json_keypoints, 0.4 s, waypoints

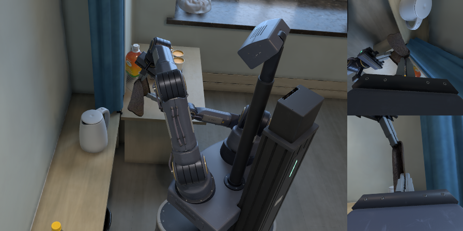R 521 -19 261, 60 67 44, 74 -67 0, 2. L 524 25 382, 44 0 -90, 86 30 41, 3. Camera -473 954 1403, 48 -56 -67, -71 -70 9
{"right": {"points": [448.2, -99.3, 208.1, 512.4, -11.8, 260.6, 528.9, -26.7, 260.5]}, "left": {"points": [471.5, 25.0, 489.8, 533.8, 28.5, 386.7, 513.8, 21.4, 377.0]}}

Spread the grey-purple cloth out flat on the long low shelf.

{"right": {"points": [448.1, -99.2, 208.1, 513.2, -12.5, 260.6, 528.1, -26.0, 260.5]}, "left": {"points": [471.5, 25.1, 489.9, 532.5, 28.1, 386.1, 515.2, 21.9, 377.7]}}
